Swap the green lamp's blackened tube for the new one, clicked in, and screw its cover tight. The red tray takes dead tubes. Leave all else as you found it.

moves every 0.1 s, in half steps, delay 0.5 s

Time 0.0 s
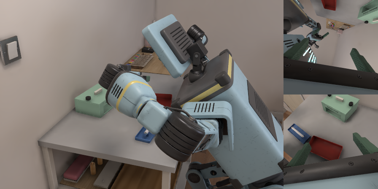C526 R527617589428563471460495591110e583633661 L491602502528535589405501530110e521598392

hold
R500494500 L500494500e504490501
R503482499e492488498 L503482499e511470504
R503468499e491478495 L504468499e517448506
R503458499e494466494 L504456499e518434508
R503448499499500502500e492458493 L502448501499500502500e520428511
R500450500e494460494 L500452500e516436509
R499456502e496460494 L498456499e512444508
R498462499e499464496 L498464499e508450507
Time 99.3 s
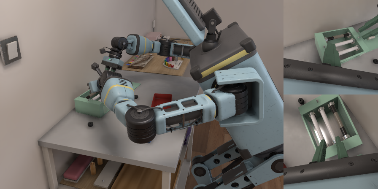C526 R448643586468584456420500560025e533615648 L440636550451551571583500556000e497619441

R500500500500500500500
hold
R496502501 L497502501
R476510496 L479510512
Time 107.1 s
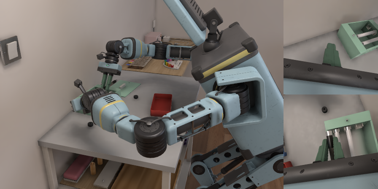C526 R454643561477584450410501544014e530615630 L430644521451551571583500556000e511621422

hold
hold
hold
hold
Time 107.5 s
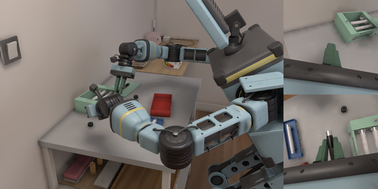C526 R470641548476584451410500543014e542615620 L446643508451550571582500557000e524621412

hold
hold
hold
hold
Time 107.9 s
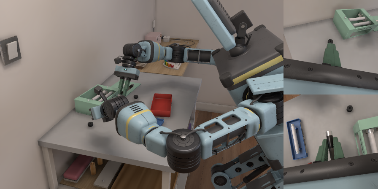C526 R472642547476584451410500543014e546615617 L449644506451550571582500557000e527621410

R528504505500494500500
R560510509500490500500
R586516515498486499500
R602518516498480499500
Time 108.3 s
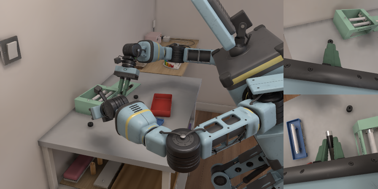C526 R473642546476584451410500543014e546615618 L449644506451550571582500557000e527621410

R610520518498478499500
R612520519498480499500
R610520518498480499500
R606520517498480499500e563504547
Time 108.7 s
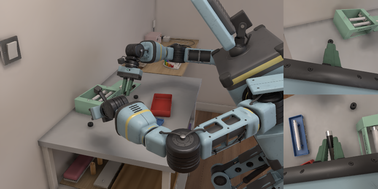C526 R479643547478584450408500540014e549616622 L449644506451550571582500557000e527621410

R586516513498484499500
R560512509499488497500
R530506503501492498500
hold
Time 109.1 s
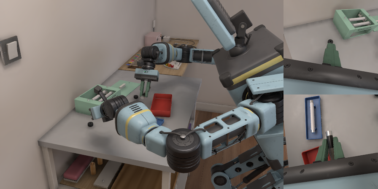C526 R502647551485583446404500527014e561621635 L449644506451550571582500557000e527621410

hold
hold
hold
R499500502
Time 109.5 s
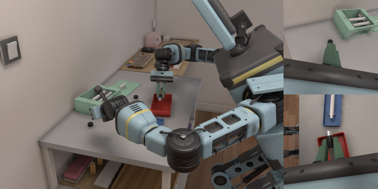C526 R520650554491582444401500515014e573621643 L449644506451550571582500557000e527621410

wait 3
R499522516
R498546533500502500500
R498568531
R498580518
R500566506
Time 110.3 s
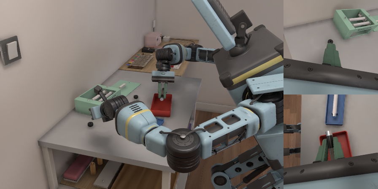C526 R521651554492583444401500514014e573621643 L449644506451550571582500557000e527621410

R501544503
R500520500500502500500
R500504500
R500500500
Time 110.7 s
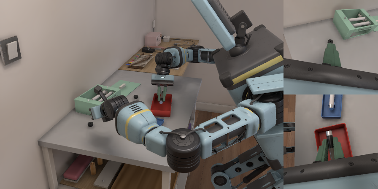C526 R521662560492583444401500515014e579626646 L449644506451550571582500557000e527621410

hold
R500500500500500500510
hold
hold
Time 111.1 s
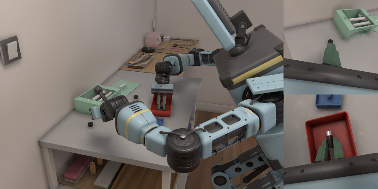C526 R521670560492583444401500515014e580629646 L449644506451550571582500557000e527621410

hold
hold
hold
R499476497500500500508
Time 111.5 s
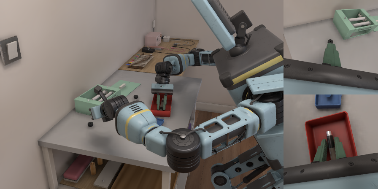C526 R521670560491583444401500515024e580629646 L449644506451550571582500557000e527621410

R496452492e487478500
R490438472500504500500
R484438446500508500500
R474454424502512501500
R469474412503516499500
R467484405502516501500
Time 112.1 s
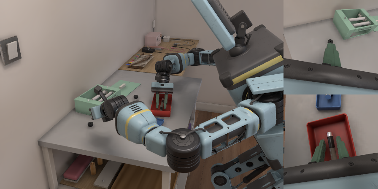C526 R521667560491582444401500515032e580628646 L449644506451550571582500557000e527621410

R467488405502516501500e425494432
R469490408500516500500e432490430
R471490413500514500500
R478492432502512501500
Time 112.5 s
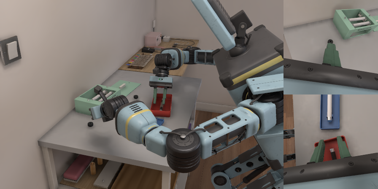C526 R517656547488583446403500522032e569624640 L449644506451550571582500557000e527621410

R485492455502508501500
R492496479500504500500
hold
R500500500
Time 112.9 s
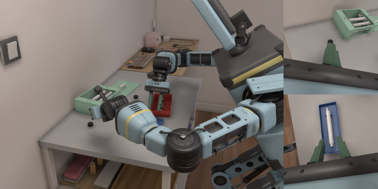C526 R510653527482584448406500534032e553623625 L449644506451550571582500557000e527621410

hold
R501504498
R496524492500502500500
R494546487
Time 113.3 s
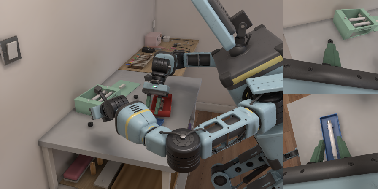C526 R507652518479584450408500539032e546622615 L449644506451550571582500557000e527621410

R495558488
R497562489
R498552493498502499500
R499536497
R500520500
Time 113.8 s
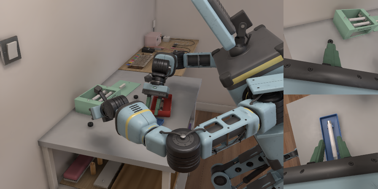C526 R507654517479584450408500539032e546624615 L449644506451550571582500557000e527621410

hold
R500500500
hold
R500500500499500502468
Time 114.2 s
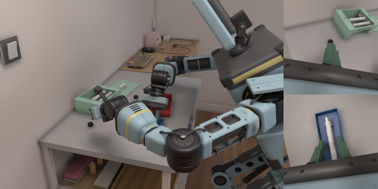C526 R506667515479584450408501540032e547632613 L449644506451550571582500557000e527621410

hold
hold
hold
hold
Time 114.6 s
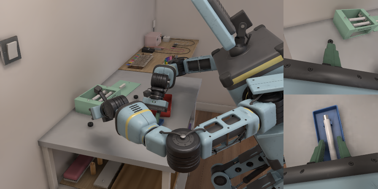C526 R506669515479584450408501540032e547632613 L449644506451550571582500557000e527621410

hold
R499480502 L500494500
R499458502 L500490500
R500436500
R500424500e485452495
R500420500503500499500
